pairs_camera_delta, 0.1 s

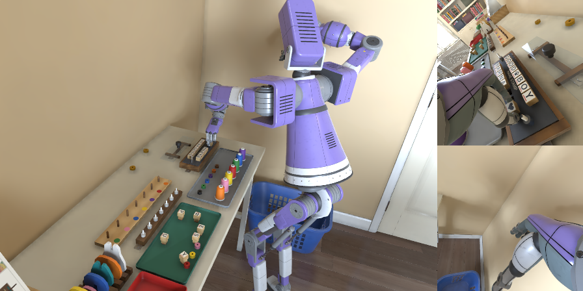R 385 -461 1822, -8 87 49, -59 -43 68, 96, tips 15 -12 123, 21 106 124, 4 106 125, -13 107 122. L -45 -15 1773, -8 87 49, 32 -44 84, 12, tips 15 -27 125, 15 -63 126, 7 -45 63, -10 -43 55. Base. Camera 893, 8 -87 -48

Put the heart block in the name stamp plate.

R: position x=+0 y=+0 z=+0 | L: position x=+0 y=-4 z=-2 grip=+4 thumb thumb_x=+0 thumb_y=+5 thumb_z=+0 index index_x=-1 index_y=-5 index_z=-1 middle middle_x=+0 middle_y=+0 middle_z=+1 ring ring_x=+0 ring_y=+0 ring_z=+1 | base forward=+0 left=+0 turn_left=+0.0
